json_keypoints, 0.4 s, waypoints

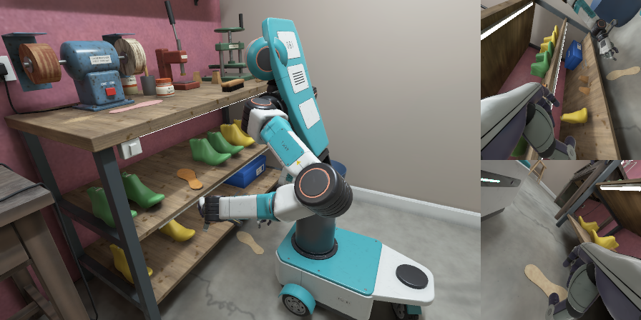R 309 -110 112, 13 22 -97, 29 92 25, 32, tips 16 12 110, 15 83 111, 6 36 87, -9 31 78, -18 33 70. L 306 324 451, 49 3 -87, -47 85 -23, 38, tips 15 -9 115, 15 -87 116, 6 -36 87, -9 -31 78, -18 -33 70. Camera -234 876 1021, 51 -76 -41, -84 -54 -6
{"right": {"points": [293.8, -137.0, 228.1, 301.4, -134.3, 105.6, 316.5, -86.1, 118.7], "thumb": [15.5, 12.3, 110.3], "index": [15.4, 83.1, 111.2], "middle": [6.4, 36.1, 86.9], "ring": [-8.6, 31.1, 78.3], "little": [-18.4, 32.6, 70.3]}, "left": {"points": [247.0, 320.3, 555.2, 292.2, 349.0, 443.9, 319.4, 299.7, 457.3], "thumb": [15.0, -8.5, 115.1], "index": [15.2, -86.5, 116.2], "middle": [6.0, -36.5, 86.8], "ring": [-8.6, -31.5, 78.4], "little": [-18.1, -32.5, 70.0]}}

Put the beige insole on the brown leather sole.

{"right": {"points": [336.2, -55.2, 151.5, 324.7, -74.9, 30.8, 344.8, -26.6, 32.4], "thumb": [15.4, 12.1, 110.2], "index": [15.5, 82.9, 111.3], "middle": [6.4, 36.1, 87.0], "ring": [-8.7, 31.0, 77.9], "little": [-18.0, 32.9, 70.7]}, "left": {"points": [246.1, 373.0, 616.6, 287.5, 399.2, 503.4, 320.2, 354.5, 519.7], "thumb": [15.0, -8.2, 115.3], "middle": [5.7, -36.1, 87.0], "ring": [-8.8, -31.0, 77.5], "little": [-18.0, -32.9, 70.4]}}
